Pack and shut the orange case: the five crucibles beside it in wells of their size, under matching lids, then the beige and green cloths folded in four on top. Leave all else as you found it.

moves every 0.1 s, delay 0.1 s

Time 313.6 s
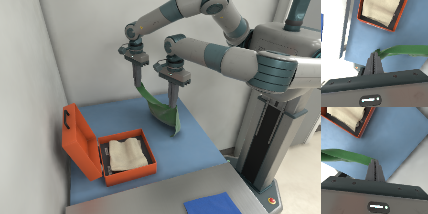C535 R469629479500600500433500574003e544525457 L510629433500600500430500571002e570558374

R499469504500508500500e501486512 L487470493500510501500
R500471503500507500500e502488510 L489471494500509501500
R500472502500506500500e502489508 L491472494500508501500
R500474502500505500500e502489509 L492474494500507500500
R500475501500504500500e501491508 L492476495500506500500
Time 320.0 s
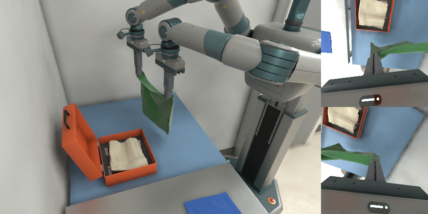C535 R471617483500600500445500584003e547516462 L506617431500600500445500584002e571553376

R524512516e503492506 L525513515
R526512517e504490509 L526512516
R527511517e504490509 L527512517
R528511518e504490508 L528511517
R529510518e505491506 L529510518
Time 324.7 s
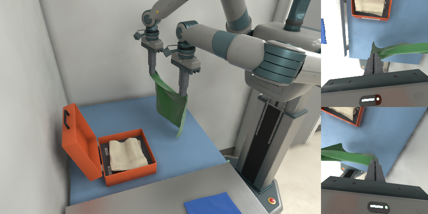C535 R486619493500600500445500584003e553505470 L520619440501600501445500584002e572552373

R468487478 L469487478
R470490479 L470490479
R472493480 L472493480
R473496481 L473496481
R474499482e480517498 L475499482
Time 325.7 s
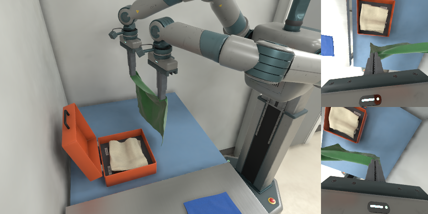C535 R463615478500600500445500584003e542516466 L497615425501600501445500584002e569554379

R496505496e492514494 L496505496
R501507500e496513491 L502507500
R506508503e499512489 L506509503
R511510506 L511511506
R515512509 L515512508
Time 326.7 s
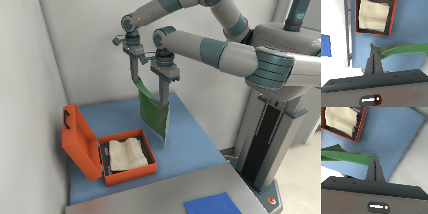C535 R467623481500600500445500584003e543519463 L501623428500600500445500584002e569557376

R527512517e506494501 L527513517
R528513517e505494502 L528513517
R528513518e504495503 L528514517
R528515518e502496502 L528515517
R527516517e501497502 L527517517
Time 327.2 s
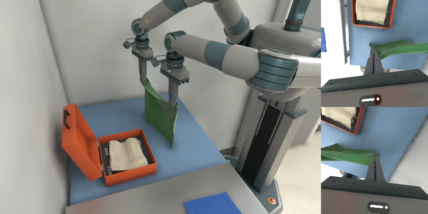C535 R477628487500600500445500584003e546516463 L511628434500600500445500584002e571558373

R526519517e498499503 L526519517
R525521516e496500504 L525522516
R525523515e494501505 L524523516
R524523515e492501506 L524523515
R523523515e490502507 L524523515
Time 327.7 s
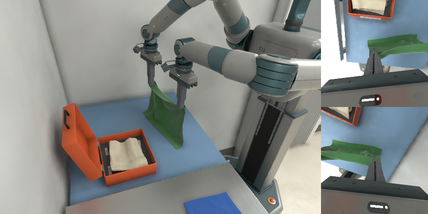C535 R486636493500600500445500583003e546514465 L521636440500600500445500584002e571561372

R523522515e489502508 L523523515
R522522514e488502508 L522523514
R521522513e488503509 L521522513
R520521512e487506506 L520521512
R519520512e488509503 L519520511
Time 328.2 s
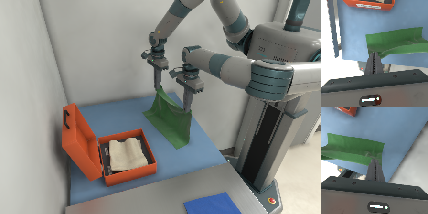C535 R495645499500600500445500584003e543514469 L529645446500600500445500584002e569565372

R517518511e489511499 L517518511
R515517509e490512497 L515517509
R512513507e492511496 L511513507
R509509505 L509509505
R506505503 L506505503
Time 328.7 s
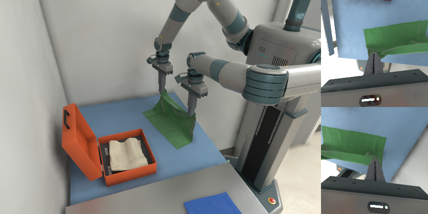C535 R500653503500600500445500584003e539516470 L535653450500600500445500584002e568569373

hold
hold
hold
hold
hold
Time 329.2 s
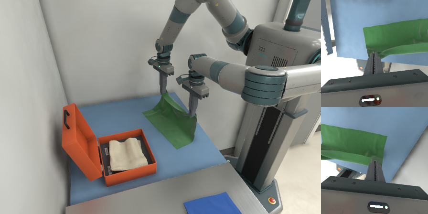C535 R502654503500600500445500584003e538517470 L536654451500600500445500584002e568570374

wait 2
R501501500 L501501499
R501504500 L500504499
R500509499e494513493 L500509499
R500513499e492517491 L499513499
R499516499500501500500e491520489 L498516499
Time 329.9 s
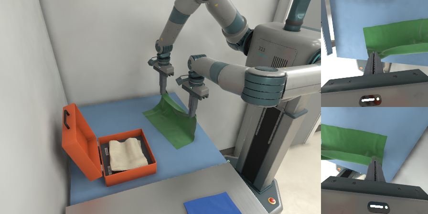C535 R501655503500600500445500584003e537518470 L536655450500600500445500584002e568571374

R498518498e489521490 L497518498
R496519497e489522490 L495519496
R494519496e489523490 L493519495500501501500
R491519494 L491519494
R489518493 L489519492
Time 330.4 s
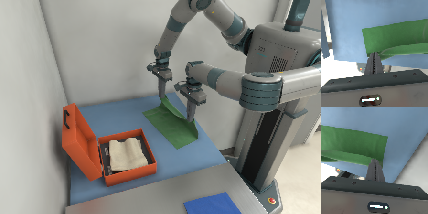C535 R500662503500600500446500584003e533525467 L534662450500600500445500584002e567575374

R488518492 L487519491
R487518491500501501500 L486519491
R487518491 L485518490
R486518491 L485518490
R485518490 L485518489
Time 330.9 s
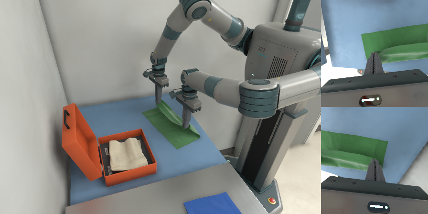C535 R495670500500600500446500584003e530533464 L529670446500600501446500584002e567581374

R485518490 L485517489
R485517490 L485517489500501500500
R486516490e496529486 L485516489
R486514491e500532481 L486515490
R487514491 L487514490
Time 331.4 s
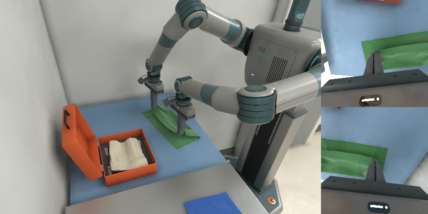C535 R489677496500600500446500584003e527541462 L522677442500600501446500584002e567586374

R488513491 L488513490
R489511491 L489512491
R490510493 L491510493
R492508494 L492508494
R494507496 L494506495
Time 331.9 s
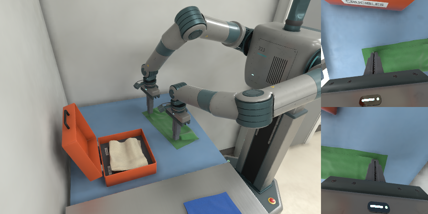C535 R483682493500600500446500584003e526550458 L517682439500600501447500584002e567590375

R495505497 L495505496
R497503498
R499502498 L499502499
R500501499500501500500 L500501499
hold
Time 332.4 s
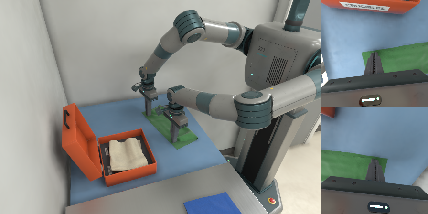C535 R481685491500600500446500584003e525552457 L515685437500600501447500585002e567591375

hold
hold
hold
R500498499 L499499499
R498498498500500500516 L498499498500500500516
R497499500 L500499496
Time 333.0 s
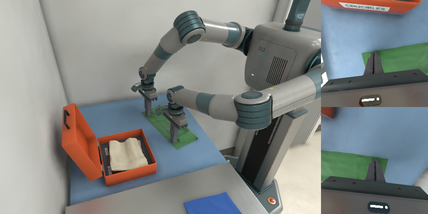C535 R481685491500600500447500585003e525553457 L515685437500600501447500585002e567591375

R496499504500500500533 L503499494500500500525
R495499508 L506499491
R495499510500500500508 L507499490500500501508
R495499510 L507499490
R496499508 L507498491
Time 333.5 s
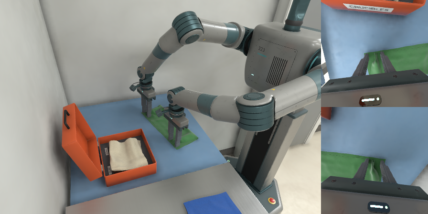C535 R479685493500600500447500585044e524554458 L515685434500600501447499585044e568591373

R497497506 L505497494
R499494503 L503494496
R500487502 L502488499
R501480500 L502480500
R502471499 L501472501
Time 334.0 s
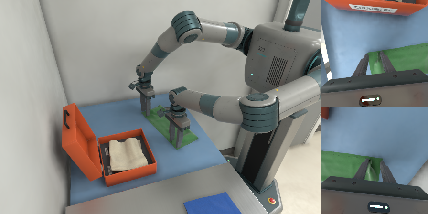C535 R477683495500600500447500585044e523553460 L516683432500600501447499585044e569590370

R503466498e512479497 L500466501
R504464497 L499464503
R504465496 L499465504
R504471496 L499471505
R504479497 L500479504
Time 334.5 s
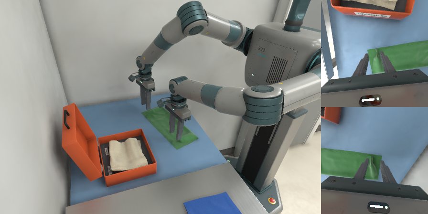C535 R478671494500600500447500585044e528545458 L516671433499600501447499585044e569583370

Le498490504
R502494499
hold
hold
L501498500
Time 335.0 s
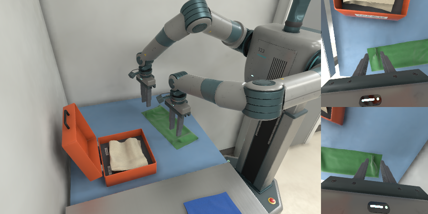C535 R478667493500600500447500585044e531542457 L516667434500600501447499585044e569579371

hold
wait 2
R498497502 L501500504
R494494504 L500500510
R487489507 L498500519
R481484511 L497500527
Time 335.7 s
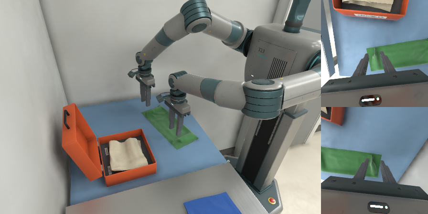C535 R477666494500600500447500585044e531542458 L515667436500600501447499585044e569579371

R476481514 L496500535
R472478516 L495500539
R470477516 L495500541500500500500
R470477516 L494500542
R470476516 L495501542500499500500
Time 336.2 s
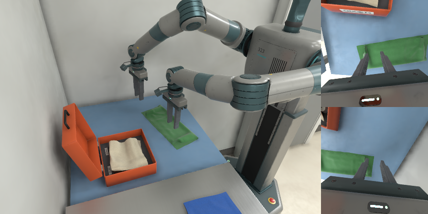C535 R467659499500600500447500585044e527542462 L513667449500600500447500585044e564580381

R470476517e484501520 L495501542
R472477516e484501520 L495501540
R474479515e485501520 L496500537
R479482512 L497500530
R484486509 L498500523
